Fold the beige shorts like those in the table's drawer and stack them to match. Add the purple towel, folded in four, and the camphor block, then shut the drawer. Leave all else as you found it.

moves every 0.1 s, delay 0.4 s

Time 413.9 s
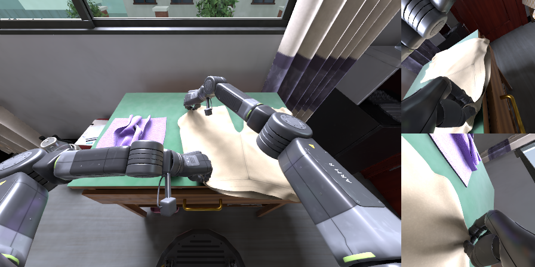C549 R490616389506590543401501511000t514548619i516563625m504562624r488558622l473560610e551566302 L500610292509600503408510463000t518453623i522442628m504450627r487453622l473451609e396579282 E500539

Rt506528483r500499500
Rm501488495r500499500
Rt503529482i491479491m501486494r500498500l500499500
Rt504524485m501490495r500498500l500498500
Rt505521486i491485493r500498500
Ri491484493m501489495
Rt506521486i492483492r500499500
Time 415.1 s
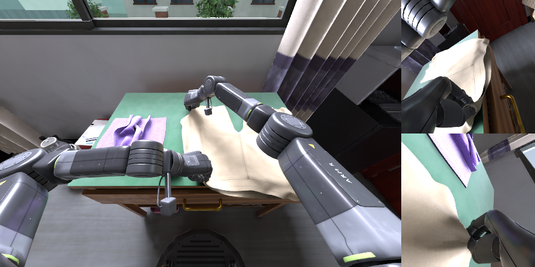C549 R490615389505590543401501511000t510557616i521557624m502561625r488555622l473556610e551566303 L500610292509600503408510463000t518453623i522442628m504450627r487453622l473451609e396579282 E500539

R501495498 L501497499
R502486498501499500500 L502494499
R502474498503500500500 L503490498501501500500
R503468499504500500500t508515491i497482492m502488495 L504487497
R502466499504500500500t507509496i498486495m502490496 L505486496502501500500
R503467499503500500500t506503499i499489496m502492497 L506486497
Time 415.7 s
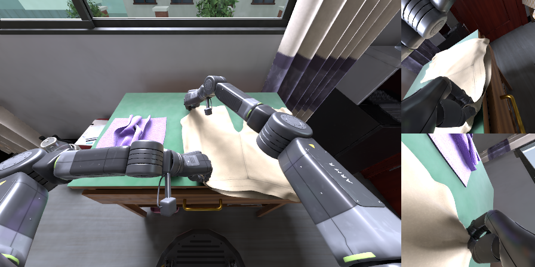C549 R490615389506590543401501511000t511557616i522557624m503561625r488554622l473555610e551566303 L500610292509600503408510463000t518453623i522442628m504450627r487453622l473451609e396579282 E500539

R504468499503500500500t507507497i499487495m502490496r500499500 L507485497501502501500
R507469500t507512494i497484493m502488495e508483500 L508484497
R511470500502500500500t508515491i497482492m501487494 L510483497501501501500
R515470499t509519488i497480491m502486494 L512482497501501500500
R519471499501500500500t509522485i497478489m502485493 L514481497501501500500
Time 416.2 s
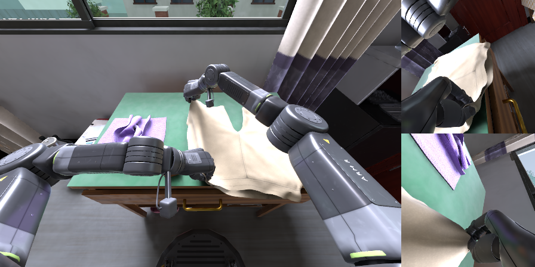C549 R491601389506587548401500511000t511556617i523557625m503561626r488554622l473555610e557560303 L502605291509599505407511464000t518453623i522442628m504450627r487453622l473451609e398576285 E500539

R521472499l499499500 L515481497501501500500
R524473499501500500500i494480490m501484493 L516481497501501500500
R524475498501500500500i496479490 L517482497501502501500
R525476499501500500500 L517484497
R525477499501500500500i497478489r500499500 L518486497501501500500
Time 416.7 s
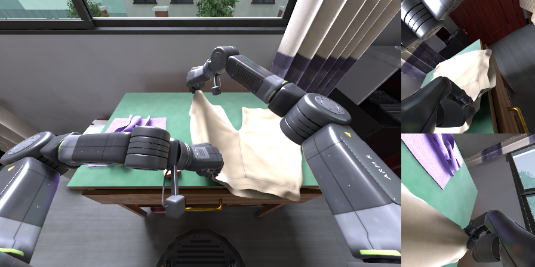C549 R496586390506586551401500511000t512557617i526555624m504561626r488553622l473555610e563553303 L507596291508599507406510466000t518453623i522442628m504450627r487453622l473451609e405571290 E500539

R526479499501500500500 L518487497501501500500
R526480499 L519487497501501500500
R529482500501500500500t511518488i497485493l500499500e515491496 L520488497501501500500
R530483499m502483491 L521489498501501500500
R530485499501500500500 L522490498501501500500
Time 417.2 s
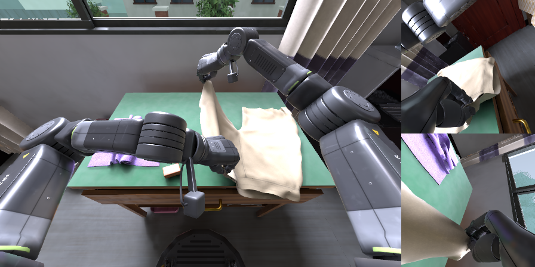C549 R508575390506585552401500511000t510558616i523556625m503559626r488553622l472555610e572549302 L515588290508599508406510468000t518453623i522442628m504450627r487453622l473451609e415566296 E500539

R529488498t508513491 L521492498501501500500
R530491499501500499500m500481491 L521493498501501500500
R524492499 L518494498
R513495499 L510496498501500500500
hold
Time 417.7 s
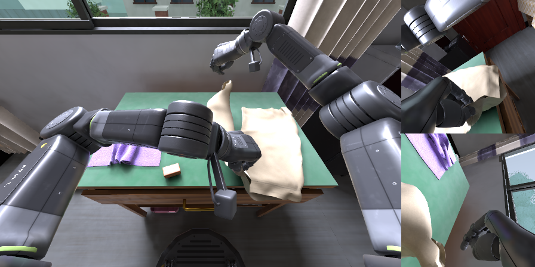C549 R522566390506584554401499511000t511565612i520540618m505563628r488552622l472554610e580545299 L525583289507599510405510470000t518453623i522442628m504450627r487453622l473451609e427561301 E500539

hold
Rt507508495i499497498m502483492
R500498499t505502501i501500500m502485494
Rt504495505i502504501m501487495 L500499499
Rt505489508i503508502m500489495r500499500
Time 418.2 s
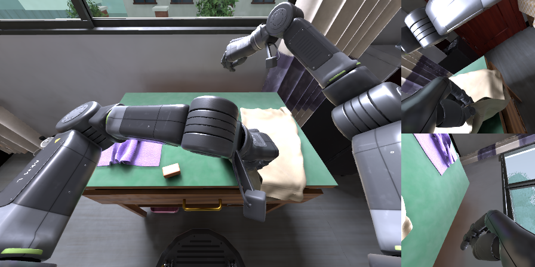C549 R532563390506584555401500511000t511566612i520541619m503563628r488552622l472554610e584545298 L532581289507599511405510471000t518453623i522442628m504450627r487453622l473451609e434559302 E500539

R499499498t503484510i503509503m500490496l500499500 L499499499
R501500495498503501500t501478510i503513504m501496497r499506501l499505501 L493500499499500500500
R504501491495506501500t500462511i502527505m500510499r499517502l497519503 L485502500
R507502487492510502500t498452507i502537504m500526500r499535500l500532500 L477505500498499499500
R508503485490513503500t502462503i501531502m501522500r501528499l501530498 L472508501497499499500
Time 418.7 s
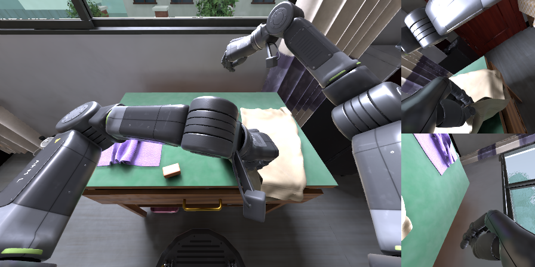C549 R532563390506584554401500511000t512564615i521543619m503564628r488552622l472554610e585544298 L532581289507599511405510471000t518453623i522442628m504450627r487453622l473451609e435559302 E500539

R508505484489515503500t502476498i499519499m501517498 L470511501496499499500
R507506484488515504500i498508499m501508498r501509499l501509498 L471513501496499499500
R505507485489515504500i497503500l501503499 L474514501497499499500
R503508487489514504500t501498499 L475516501498499499500
R502510487490512504500 L477519501498499500500
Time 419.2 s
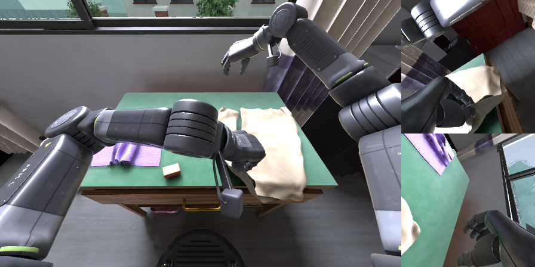C549 R535565386510589545403499523052t511515628i525582625m503581627r487581623l471583611e588544296 L524583289508599508405510470000t518453623i522442628m504450627r487453622l473451609e426562300 E500539

R502511488491510504500 L478522501499498500500
R501512488493508504500t501500499i499500500 L480525501500498500500
R501513489493508504500 L481528500500498500500
R500513490494508504500 L484529500500498500500
R499511492494507504500e504503498 L487526500500498500500
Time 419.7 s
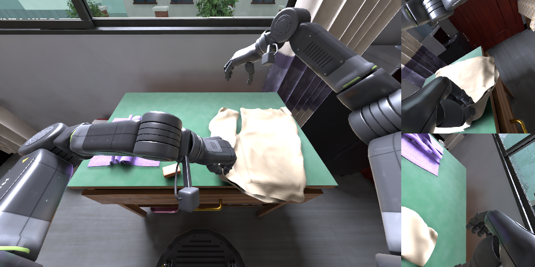C549 R538569378512596524412499547070t514504625i522589625m504589625r488590622l473591609e593545294 L512591290509599503406510468000t518453623i522442628m504450627r487453622l473451609e410570294 E500539

R499509494495505503500 L490521500
R499506495497504502500 L493515500500499500500
R499504496498502501500 L496509500
hold
hold
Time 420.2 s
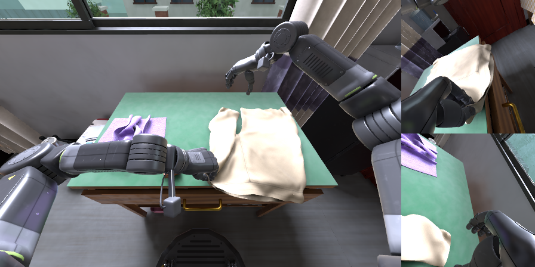C549 R538576373508599511419500559070t515505624i521589625m504589625r488590622l473591609e596548293 L503605291510599503407510464000t518453623i522442628m504450627r487453622l473451609e400579285 E500539

hold
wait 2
R498498500
hold
L500499499
hold
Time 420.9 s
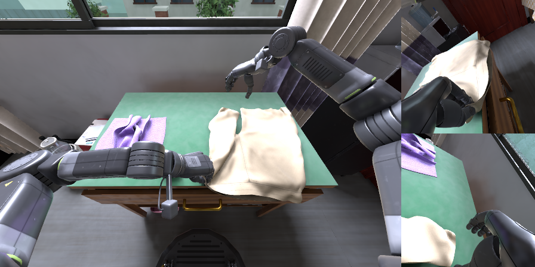C549 R538578372506600508421500561070t515505624i521589625m504589625r488590622l473591609e597548292 L501610291510599503408510463000t518453623i522442628m504450627r487453622l473451609e397581282 E500539

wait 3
R494505497t500502500i500497500m500499500l500499500
R489512495499499499500t500503500r500496500l500497501
R483520492497499498500t501513500i500492501m500496500
R480523491496499497500t500502500i500498500m500499500
R478526489496499497500t500510500i500494500m500496500l500499500
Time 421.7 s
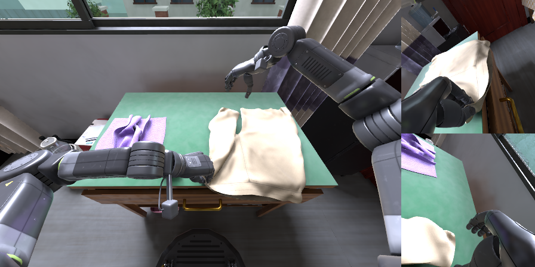C549 R537578372506600508421500561070t515505624i521589625m504589625r488590622l473591609e596548293 L501610291510599503408510463000t518453623i522442628m504450627r487453622l473451609e397581282 E500539

R477526489497498498500t499496500i500502500m500499500
R478525489497498498500
R478525490496499498500e487506506
R481522491497499498500
R484519492497499498500
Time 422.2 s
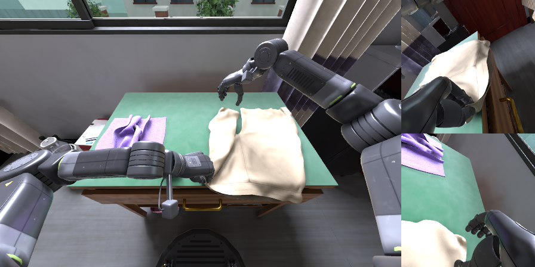C549 R529588368510599503420506560058t515512624i521583625m504587625r488586622l473588610e593552295 L501610291510599503408510463000t518453623i522442628m504450627r487453622l473451609e397581282 E500539

R488515493
R491510495499500499500
R495505497
hold
R500499499
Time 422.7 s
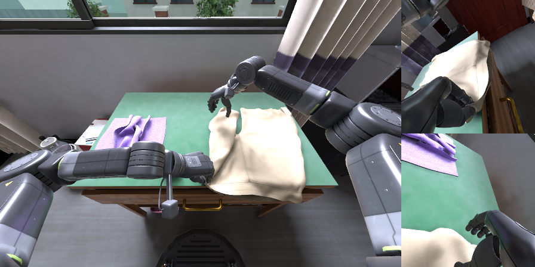C549 R520600364513599498419512558061t515509624i521585625m504586625r488586622l473588609e588555297 L501610291510599503408510463000t518453623i522442628m504450627r487453622l473451609e398581282 E500539

hold
hold
Lm502516490
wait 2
Lm503515491
hold
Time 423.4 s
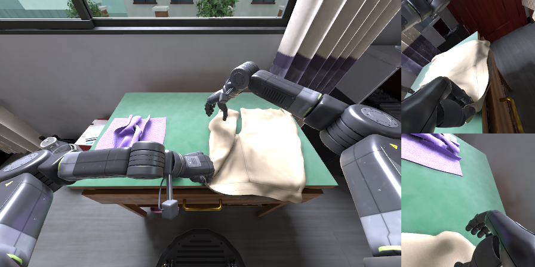C549 R517604363514599497419513557061t515509624i521585625m504586625r488586622l473588609e586557297 L501610291510599503408510463000t518453623i522442628m504450627r487453622l473451609e398581282 E500539

hold
R501503499
R501508499499499500500
R500512499
R500512499
R500512499
R501511499
R500512499
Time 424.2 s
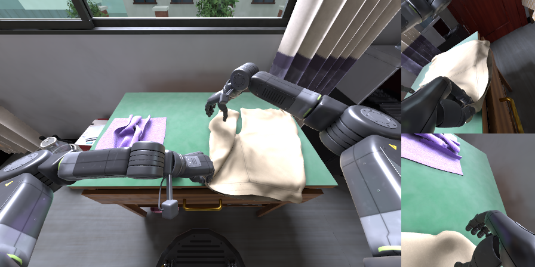C549 R518605363514599496419514557061t515509624i521585625m504586625r488586622l473588609e586558297 L501610291510599503408510463000t518453623i522442628m503451627r487453622l473451609e398581282 E500539

R500511499
R500507499
hold
hold
hold
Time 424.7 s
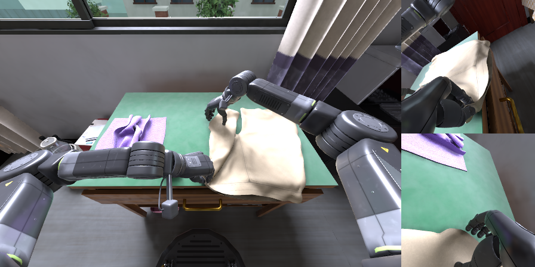C549 R518612363514599496419514557061t515509624i521585625m504586625r488586622l473588609e586561297 L501610291510599503408510463000t518453623i522442628m503451627r487453622l473451609e398581282 E500539

hold
R500500499
R500501499
R500502499
R500502499
R501503499
R501504499t501499500
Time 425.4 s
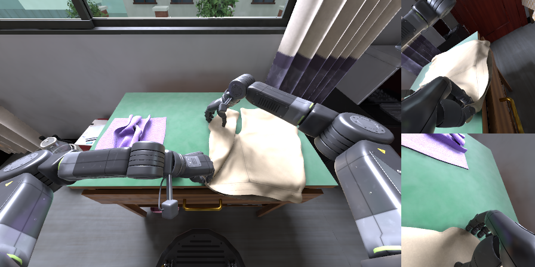C549 R518614363514599496419514557062t515509624i521585625m504586625r488586622l473588609e586562297 L501610291510599503408510463000t518453623i522442628m503451626r487453622l473451609e398581282 E500539

hold
hold
hold
Ri500502500
hold
hold
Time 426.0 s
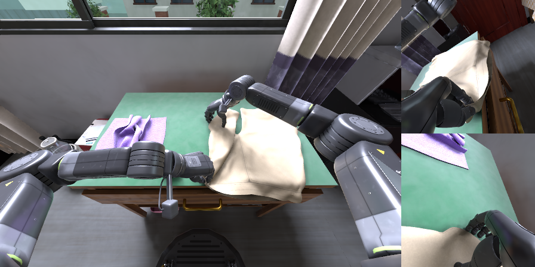C549 R517614363513599497419513557062t515508624i521584625m504586625r488586622l473588609e586563297 L501610291510599503408510463000t518453623i522442628m503451626r487453622l473451609e398581282 E500539

Rt500504500i500498500m500499500r500495500l500495500
Rt501516499i500492500m500496500r500493500l500493500
R500504499t502532495i500483499m500491499
R500504499500500499500t504545486i500473495m500486497r500495500l500496500
R501503499500500500500t503537486i500474495m500485497r500493500l500493500
R501502499t501518493m500487498r500489500l500489500
Rt499500501i499493499m500492500r500488500l500488500
R499500499501500500500t499496503i499494500m500496501
Rt499492504i500498500m500500501r500497500l500497500
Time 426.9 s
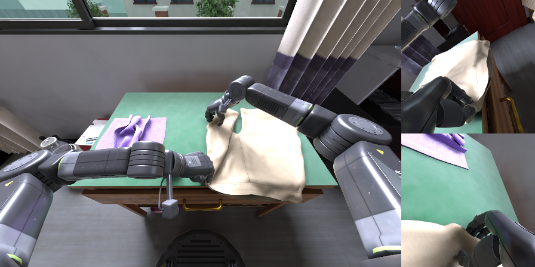C549 R517615363513599497419513557021t517537620i521569624m504577624r488579622l473581609e586563297 L501610291510599503408510463000t518453623i522442628m503451626r487453622l473451609e398581282 E500539

Rt498486505i500503501m500502501r500501500l500502500
R500501500500500501500t498482506i500508502m500504502r500503500l500504500
Rt499486504i500506502m500501501r500500499l500501500
Rt499490503i501506502m500500501
R499502500501500500500t500499501i501503502m500499501r500496500l500497500
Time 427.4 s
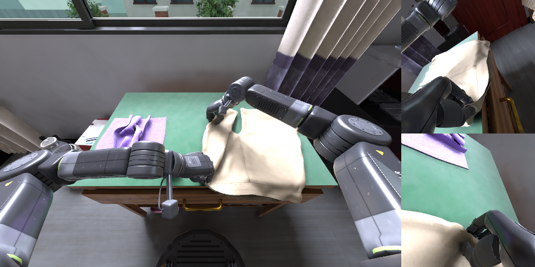C549 R517615363512599498418512557004t517543619i521561624m504565623r488566622l473567609e586564297 L501610291510599504408510463000t518453623i522442628m503451626r487453622l473451609e398581282 E500539

R499503500501500501500t500505499i500502501r500495500l500494500
Rt502519495i500495499m500497499
Rt504534486i499488495m500492497r500496500l500495500
R499503499500500500500t506540478i499481492m500489495r500498500
Rt505531482m500491496r500498500l500498500
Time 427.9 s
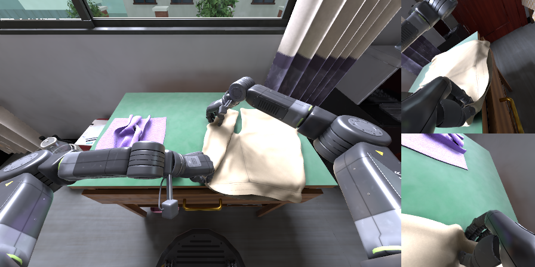C549 R517615364511599498418510557022t515527625i521562624m504566625r488566621l473569609e586564297 L501610291510599503408510463000t518453623i522442628m503451626r487453622l473451609e398581282 E500539

R500502499501500501500i499482493m500492497r500498500
Rm501491497r500498500l500498500
Rt505530482i500480492r500497500
R500503500m501490497l500497500
Ri501479491r500497500
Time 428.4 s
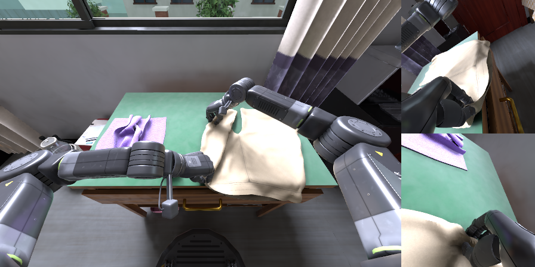C549 R516616364510599499418509557001t516544620i520559623m504561623r488561622l473562609e587564297 L501610291510599503408510463000t518453623i522442628m503451626r487453622l473451609e398581282 E500539

Rt505531481i499478491m500489496
Rl500499500
Rm500488495r500498499l499499500
Rt505532481l499498500
Rr500498500
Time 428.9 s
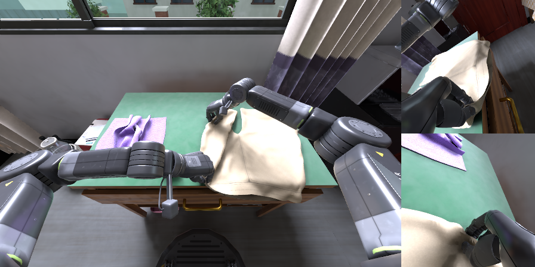C549 R516616364509600500418508557000t517545620i523559624m505561624r487558622l473559609e587565297 L501610291510599503408510463000t518453623i522442628m503451626r487453622l473451609e397581282 E500539

Ri496478490m500487495r500498500
Rt505532480
Ri496477490
Rt505533480r500498499l500499500
R499501499
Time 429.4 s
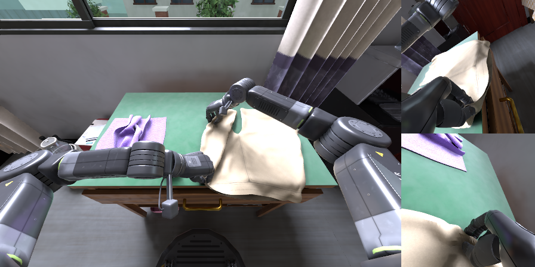C549 R516615364509600500418508557000t516545621i523559625m504561625r487557622l472557609e587565297 L501610291510599504408510463000t518453623i522442628m503451626r487453622l473451609e398581282 E500539

R496496500500499499500i499476489
R492489501501497499500t507533479m502487494 L501497500
R487480501503496500500m502486494r501498500 L501495499
R486473501504495500500t507533479l500499500 L501493498
R486470501503495500500i500474488 L501491498
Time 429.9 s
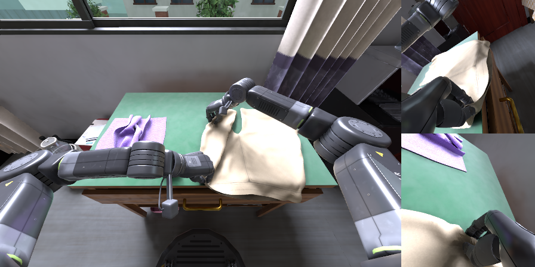C549 R516615364509600500418508557000t514545621i520559625m503561625r487556622l472556609e587565297 L501610291510599504408510463000t518453623i522442628m503451626r487453622l473451609e398581283 E500539

R488471501503495500500 L502490499
R489471500504494500500 L504488500
R490471499504494500500e495485503 L506486499501501501500
R491469498504494500500 L509482499501502501500e511486512
R492468498505494500500 L512478498500502500500
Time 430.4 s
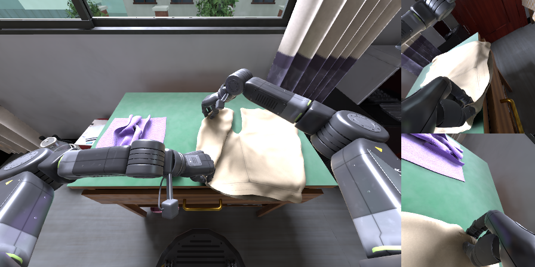C549 R510606365509599504414506551000t514545621i520560626m504560625r488555622l472555609e583561298 L502607291510599503408510463000t518453623i522442628m503451626r487453622l473451609e398580283 E500539

R492469498505493500500 L515476498500502500500
R494471498505494500500 L516478498500502500500
R496472498504494500500 L516479498500502500500
R501473498504495500500i498474488 L516481498501502500500
R506473498504496500500 L516483497502502500500
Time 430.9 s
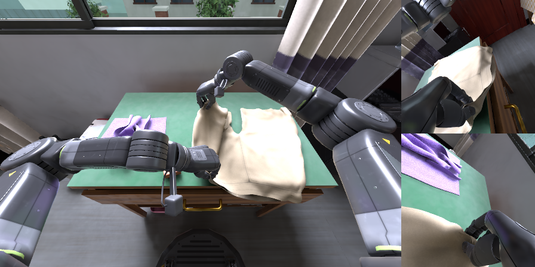C549 R506592365509599512410503543000t515546621i522560626m505560625r488555622l472555609e581554300 L505600291509600504407510465000t518453623i522442628m503451626r487453622l473451609e403575288 E500539

R513474497503496499500 L517484498502502500500
R518475497503496499500 L517485498502502501500
R523476497503497499500 L517486498502501501500
R526478497503497499500 L518488497502501500500
R528479497504497499500e518491492 L518489497502501500500
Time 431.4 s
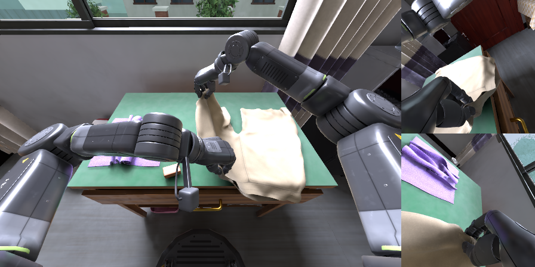C549 R505578365507598520406500534000t515546621i521560626m505560625r488555622l472555609e581549300 L513590290509599505406510468000t518453623i522442628m503451626r487453622l473451609e413569295 E500539

R528483497503497499500 L518490497503502500500
R527486497503497499500 L518492497
R526488497502497499500 L519493497502501501500
R526489498502498499500 L519494498
R527490498502498499500 L519495498501500500500
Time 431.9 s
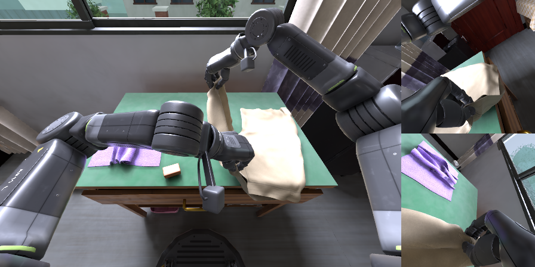C549 R516567364508596526404500528000t515546621i521560626m505560625r488555622l472555609e588545296 L522584290508599508405510471000t518453623i522442628m503451626r487453622l473451609e423564299 E500539

R527491498502498499500 L519495498
R528492498 L519496497502500500500
R527493499502499499500 L518496497
R526495499 L517497497
R521496498501498500500e511499492 L514497497
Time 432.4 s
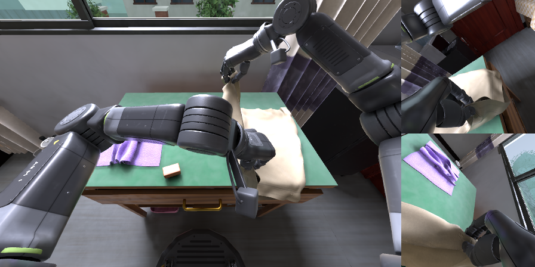C549 R529562364508595530403500524000t516546621i521560626m505560625r488555622l472555609e596544292 L532581289507599510404510473000t518453623i522442628m503451626r487453622l473451609e434560302 E500539

R515497498 L510499498
R510498499501499499500 L506499498501500500500
hold
R501499499
hold
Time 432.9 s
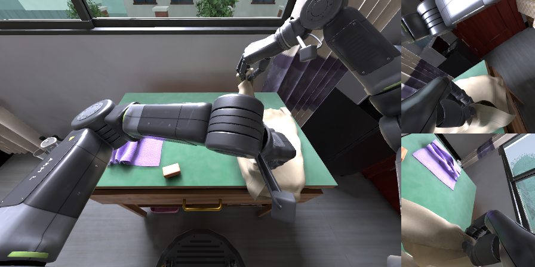C549 R543559363507594532402500522000t516546621i521560626m505560626r488554622l472555609e603544288 L541580289507599512404510473000t518453623i522442628m503451626r487453622l473451609e443558303 E500539

hold
hold
hold
R498498499
L498498498
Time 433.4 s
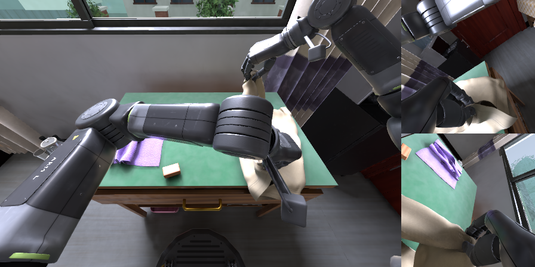C549 R546559363508594533402501521000t516546621i521560626m505560626r488554622l472555609e604544287 L542580289507599513404510473000t518453623i522442628m503451626r487453622l473451609e445557303 E500539

hold
R498498499
L499499499
hold
hold
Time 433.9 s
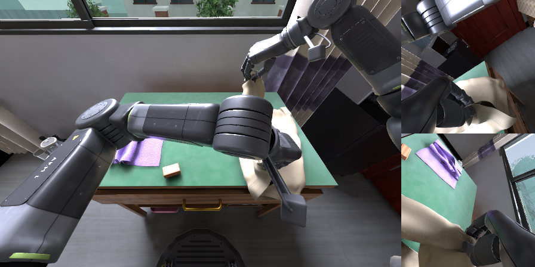C549 R546559363508594533402501521000t516546621i521560626m505560626r488554622l472555609e604544287 L542580288507599513404510473000t518453623i522442628m503451626r487453622l473451609e445557303 E500539

hold
hold
L499499499
hold
hold
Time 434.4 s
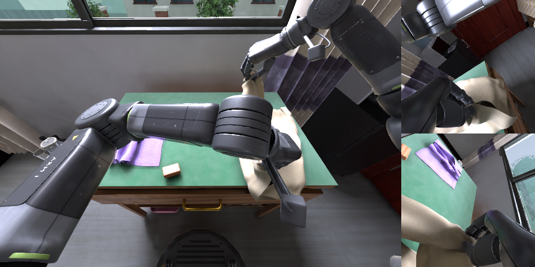C549 R545559363508594533402501521000t516546621i521560626m505560626r488554622l472555609e604544287 L542580288507599513404510473000t518453623i522442628m503451626r487453622l473451609e445557303 E500539

hold
hold
hold
hold
hold
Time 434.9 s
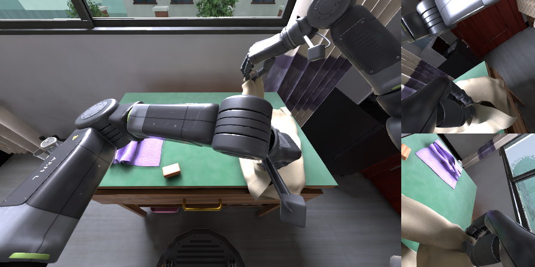C549 R545559363508594533402501521000t516546621i521560626m505560626r488554622l472555609e604544287 L542580288507599513404510473000t518453623i522442628m503451626r487453622l473451609e445557303 E500539

hold
hold
R500499499 L500499499
R507499499 L504499498
R514499499500500499500 L509499498500500499500
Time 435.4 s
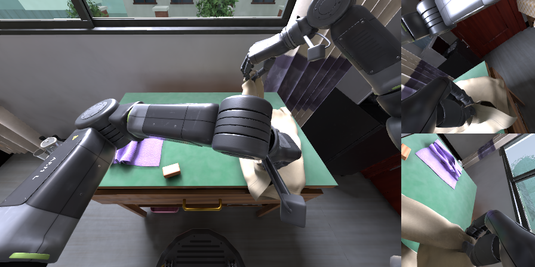C549 R545559363508594533402501521000t516546621i521560626m505560626r488554622l472555609e604544287 L542580288507599513404510473000t518453623i522442628m503451626r487453622l473451609e445557303 E500539

R522500499500500498500 L514500497e511496500
R527501499500500497500 L517501497501500498500e511490500
R529503499500500497500 L518502497e511483500
R528504499500500497500 L517503497501500498500e511481499
R527505499499500497500 L517504497e511481498
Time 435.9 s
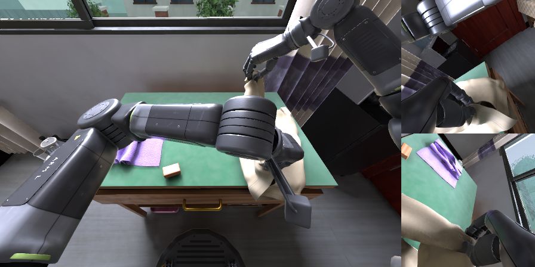C549 R548559363508594533402501521000t516546621i521560626m505560626r488554622l472555609e605544286 L544580288507599513404510473000t518452623i522442628m503451626r487453622l473451609e447557303 E500539

R527506499499500497500 L516504497501500498500e511482498
R526507499500500497500 L516504497e512482497
R525509498500501497500 L516505497501500498500e512483497
R524507498500501497500 L516504497501500498500e513483496
R524510498499501496500 L515507496501500497500e513493497
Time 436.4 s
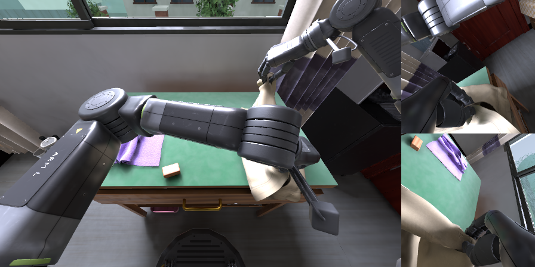C549 R562562363512594532402506521000t516546621i521560626m505560626r488554622l472555609e610545282 L553582288509599514405513473000t518453623i522442628m503451626r487453622l473451609e452550302 E500539

R524512499499501496500 L514508497502499497500
R523515499499502497500 L514509497502500497500
R523518499500502497500 L514510497502500497500
R522519499500501497500 L514511497501500497500
R521520498499501497500 L513512497502500497500
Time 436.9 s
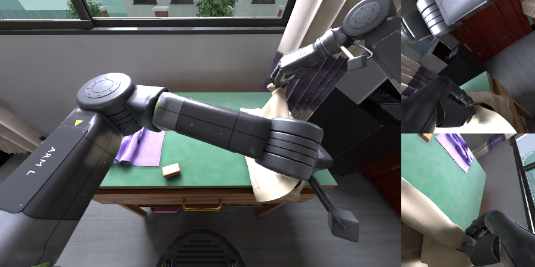C549 R576566363517593531403511522000t516546621i521560626m505560626r488554622l472555609e613546279 L562585287512598516405516473000t518453623i522442628m503451626r487453622l473451609e458542301 E500539

R519521498499502497500 L512512497502500497500e511519498
R516522498499502496500 L510512497502500497500e510521498
R515522499 L509513497501500497500e508518498
R513522499499501498500 L508513497501500496500e507514497
R513522499499502498500 L508513497501500496500e506515497
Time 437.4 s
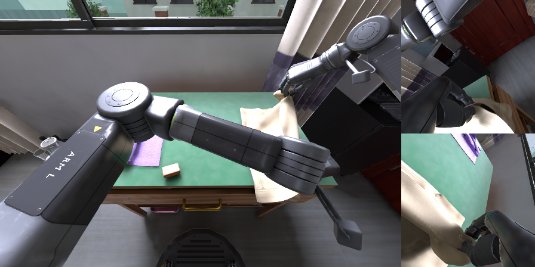C549 R588576363523593530404516524000t516546621i521560626m505560626r488554622l472555609e617550275 L569590286516597519406521473000t518453623i522442628m503451626r487453622l473451609e464547300 E500539

R511523498498503498500 L507514497501500497500e506523497
R510525498 L507515497501500497500e505532496
R510527499498502499500 L506515498501500496500e503537494
R509526499498502499500 L505514498501500496500e502536492
R506524499498502498500 L503514498501500497500e501531493
